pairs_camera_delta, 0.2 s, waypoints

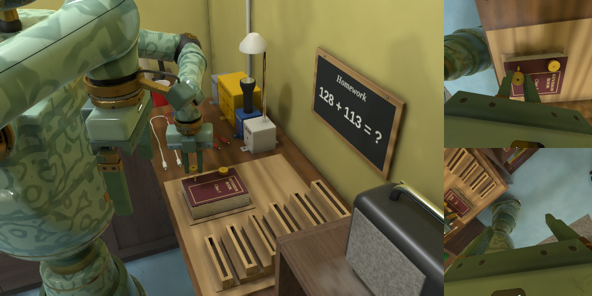R -119 38 560, 5 82 56, -9 57 -82, 110. L -74 51 1056, 5 83 56, 100 -4 -3, 23. Base. Camera 738, -5 -82 -56

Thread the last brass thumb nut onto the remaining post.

R: position x=+0 y=+0 z=+0 | L: position x=+0 y=+5 z=+6 rotation rx=-0.5 ry=-8.2 rz=-5.5 grip=-6 | base forward=+0 left=+0 turn_left=+0.0
